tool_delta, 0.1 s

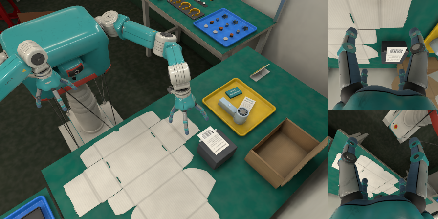R -417 716 581, 0 100 0, 81 0 59, 126, tips 0 -73 123, 72 0 123, 0 72 123, -72 0 123. L 98 789 523, 21 94 -27, 15 24 96, 126, tips 0 73 123, 73 0 123, 0 -73 123, -73 0 123. Base. Camera 941, 0 81 59, 100 0 0

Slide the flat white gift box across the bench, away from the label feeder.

R497499501500500500499t500503501i495500502m500495502r505500502 L501500501500500500499t500496501i495500502m500505502r505500502 B500500500
